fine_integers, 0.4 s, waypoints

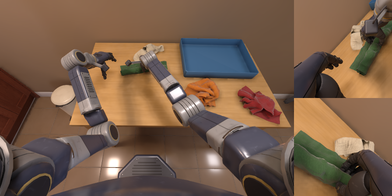R 688 23 882, 8 1 -100, 99 14 8, 19, tips 15 33 123, 21 66 125, 4 67 124, -12 68 122, -28 65 109. L 599 206 983, 17 -7 -98, -92 34 -18, 96, tips 15 12 123, 21 -106 124, 4 -106 125, -13 -107 122, -28 -105 102. Base. Head 0 60. Camera 100 1 1521, 50 0 -87, 0 -100 0
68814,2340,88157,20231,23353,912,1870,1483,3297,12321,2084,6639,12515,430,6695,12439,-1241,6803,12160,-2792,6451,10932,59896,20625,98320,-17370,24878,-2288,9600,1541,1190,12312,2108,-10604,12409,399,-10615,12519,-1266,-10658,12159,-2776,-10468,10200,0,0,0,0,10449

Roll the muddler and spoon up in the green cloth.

67613,2092,88617,20504,23481,392,0,1649,4662,11894,2051,5517,12217,428,6482,12335,-1233,6584,12106,-2792,6351,10932,59938,20613,98305,-17372,24880,-2284,9600,1532,1200,12334,2132,-10556,12468,391,-10692,12549,-1260,-10726,12166,-2772,-10464,10218,-18,-3,0,-6,10446
